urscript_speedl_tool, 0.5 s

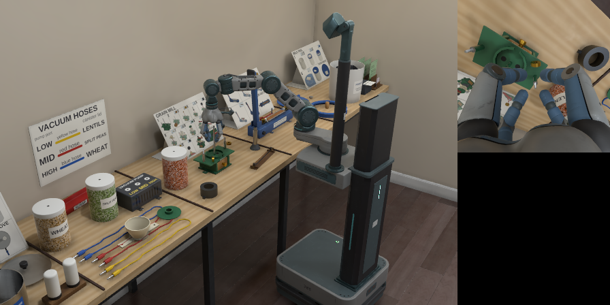R -93 1072 2312, 0 100 0, -77 0 -64, 38, tips 0 -29 157, 28 0 158, 0 28 157, -28 0 158. Base. Camera 1280, -1 45 89, 100 1 0

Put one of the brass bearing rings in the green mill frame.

speedl(in_tool([0.007, 0.004, 0.087, 0.01, 0.00, -0.06]), a=5)
rq_move(194)
set_thumb([0.000, 0.000, 0.000])
set_index([0.000, 0.000, 0.000])
set_middle([0.000, 0.000, 0.000])
set_ring([0.000, 0.000, 0.000])
set_base([0.000, 0.000, 0.000])
